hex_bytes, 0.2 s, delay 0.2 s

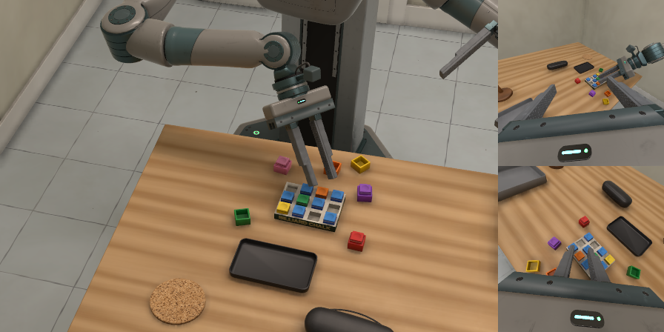R 131 1142 1154, 31 73 -61, -89 0 -46, 33. L 400 962 1179, -76 43 -49, -61 -22 76, 128. Camera 1204, -1 69 72, 100 1 0

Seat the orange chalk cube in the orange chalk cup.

7F97FD806800800800BE58008007FF800800800000
